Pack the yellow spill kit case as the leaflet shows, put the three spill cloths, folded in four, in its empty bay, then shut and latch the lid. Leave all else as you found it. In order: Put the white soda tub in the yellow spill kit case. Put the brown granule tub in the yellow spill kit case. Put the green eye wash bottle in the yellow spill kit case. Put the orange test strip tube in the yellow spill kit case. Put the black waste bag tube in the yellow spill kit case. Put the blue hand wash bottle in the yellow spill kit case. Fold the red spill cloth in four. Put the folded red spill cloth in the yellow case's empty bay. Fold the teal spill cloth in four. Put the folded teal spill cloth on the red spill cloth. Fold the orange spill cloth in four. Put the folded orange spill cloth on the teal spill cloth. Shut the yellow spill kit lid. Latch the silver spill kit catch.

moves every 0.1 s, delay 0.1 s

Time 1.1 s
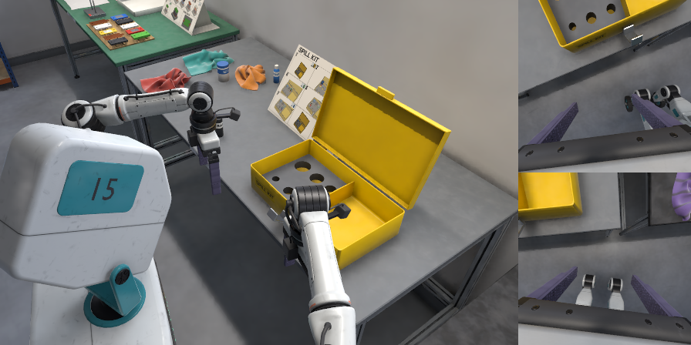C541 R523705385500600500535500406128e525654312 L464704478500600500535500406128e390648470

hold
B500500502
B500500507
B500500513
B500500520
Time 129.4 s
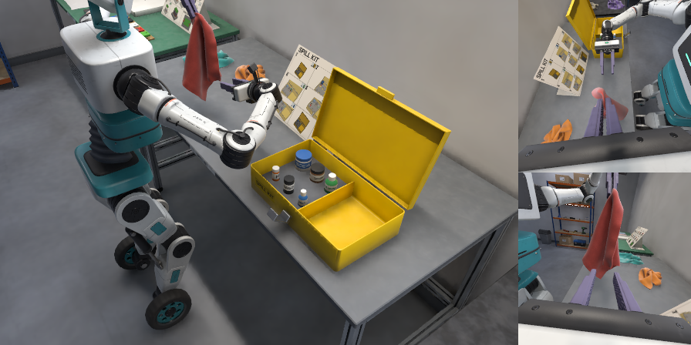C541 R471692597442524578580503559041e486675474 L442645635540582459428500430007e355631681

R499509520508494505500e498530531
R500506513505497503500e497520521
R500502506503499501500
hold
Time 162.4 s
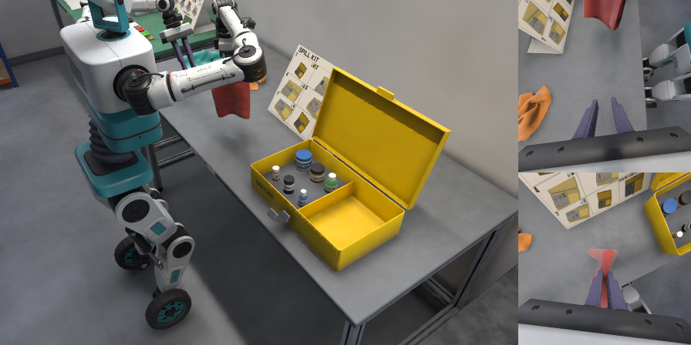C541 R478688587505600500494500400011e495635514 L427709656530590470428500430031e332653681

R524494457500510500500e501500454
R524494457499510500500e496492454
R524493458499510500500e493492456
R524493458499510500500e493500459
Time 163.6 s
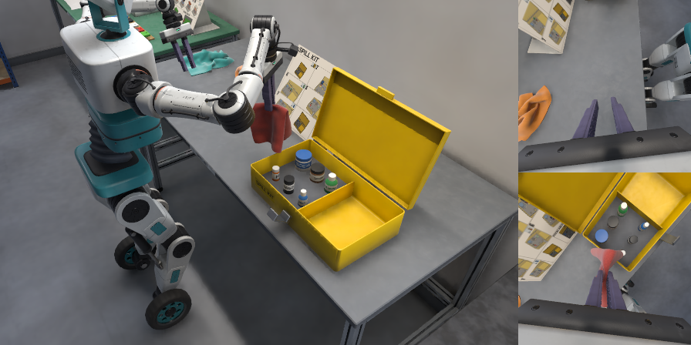C541 R511682535509600504454508412010e484641464 L427709656530590470428500430031e332653681

R529500461504509497500
R530500462504509496500
R530500462504510496500
R529500461505510497500
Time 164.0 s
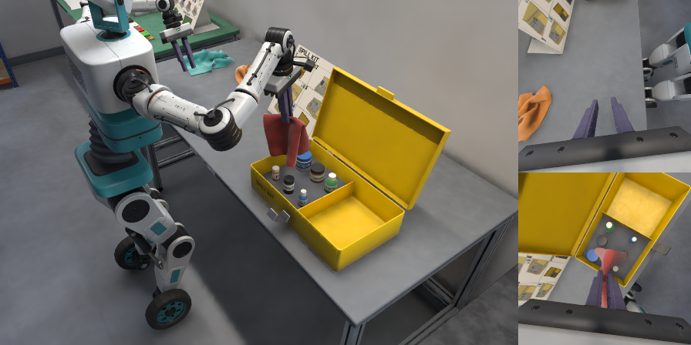C541 R524682518514599509442516420010e476645454 L427709656530590470428500430031e332653681

R529500461505509497500
R530501461504509496500
R531502462505508495500
R531502462506507494500
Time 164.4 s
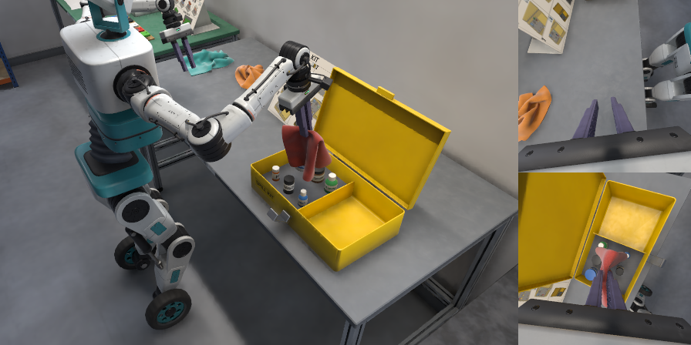C541 R537683500520597514433524430010e470648448 L427709656530590470428500430031e332653681

R531503462506506494500
R532503463506506494500
R532504463506506493500
R532505464506506493500
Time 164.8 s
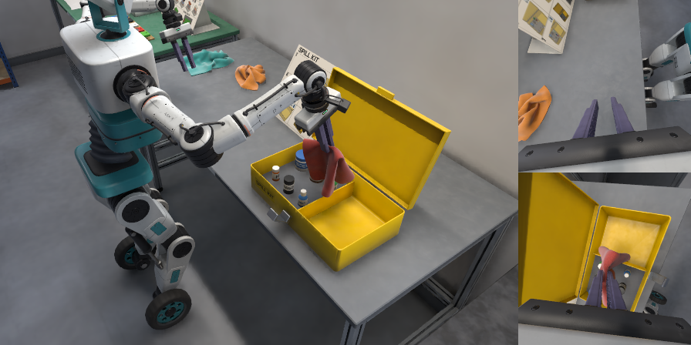C541 R551684484528593521429535439009e467649444 L427709656530590470428500430031e332653681

R531509466507506493500
R530514469507506492500
R524519479506504491500
R516523490506501491495
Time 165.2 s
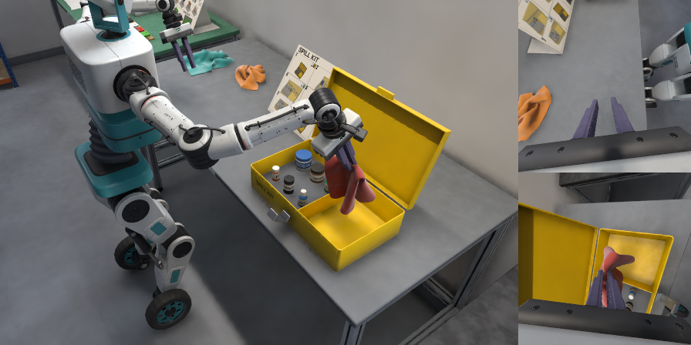C541 R566689467541587528429550451009e465650443 L427709656530590470428500430031e332653681

R510525497505500492500
R507527501505500492500
R506527504505500493500e489506493 Le500500499
R505526503505500493500
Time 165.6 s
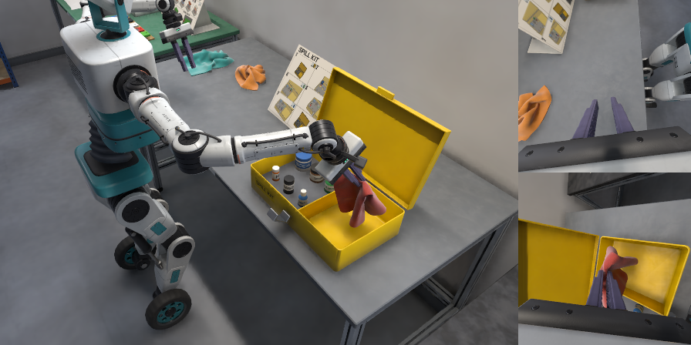C541 R570699466550580534434560455008e461651441 L427709656530590470428500430031e332653681

R504520503504500495500
R502513502503500497500
R501506502501500498500
hold
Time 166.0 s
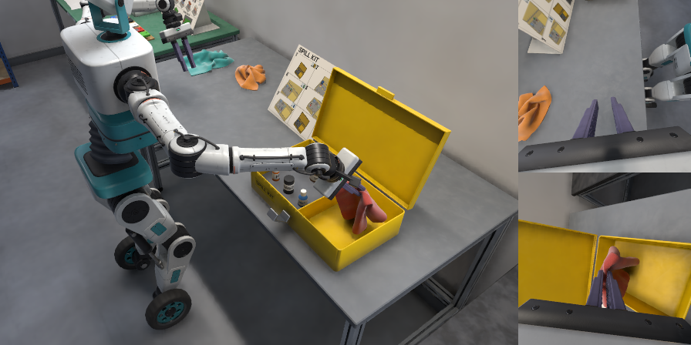C541 R572708467556574538439568459008e459653439 L427709656530590470428500430031e332653681

hold
hold
hold
hold
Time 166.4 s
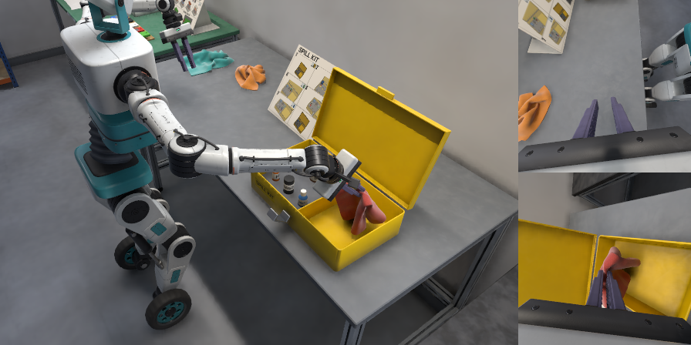C541 R572709467556573538439568459008e459653439 L427709656530591470428500430031e332653681

R505498504501500499500
R511496509502500498500
R517496514502500497500
R519498515502500496500
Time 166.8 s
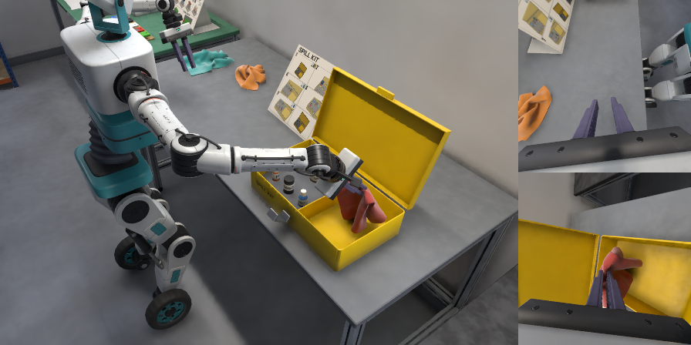C541 R574708469557572539440569460008e460653440 L427709656530591470428500430031e332653681

R515504511502500496500
R507510504502500497500
R495512497
R486511490
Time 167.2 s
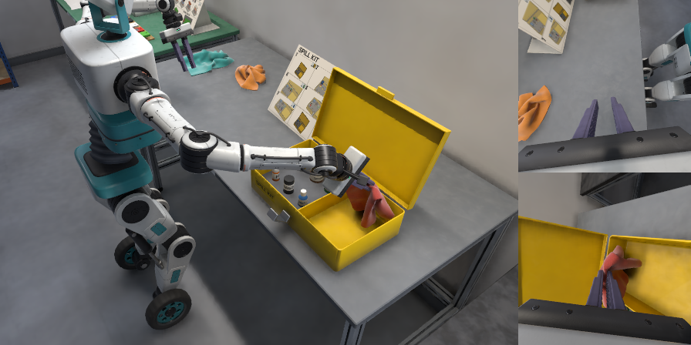C541 R580710474560569541443573461008e465653443 L427709656530591470428500430031e332653681

R480511487500500500500
R478513486
R478513486500500501500
R479514486499500502500
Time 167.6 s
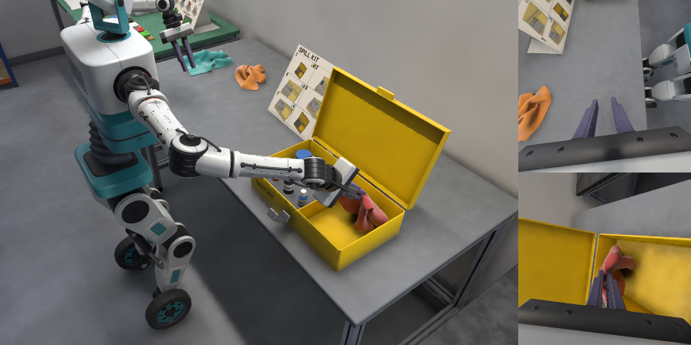C541 R572715469561568541444573461008e458653439 L427709656530590470428500430031e332653681

R481516487498499503500
R483518489497499505500
R484520489496500507500
R485520490496501507500
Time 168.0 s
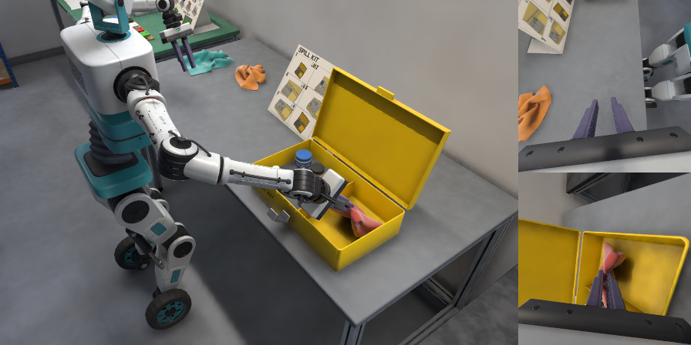C541 R564722463557572539441569459008e453652436 L427709656530590470428500430031e332653681

R489516492496500505500
R493510495497500504500
R497505498
hold
